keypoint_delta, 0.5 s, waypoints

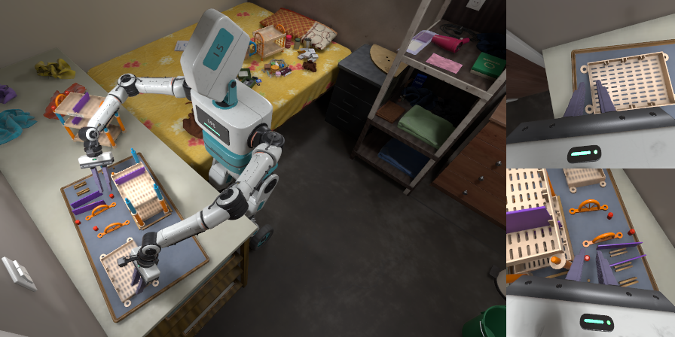R -640 1136 722, 12 84 -53, -97 0 -24, 27. L -401 1152 300, -36 88 -29, -63 0 77, 27. Base. Camera 1218, 2 80 60, 100 -3 0

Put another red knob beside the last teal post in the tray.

R494470461453500481451500515 L501499501 B500500500
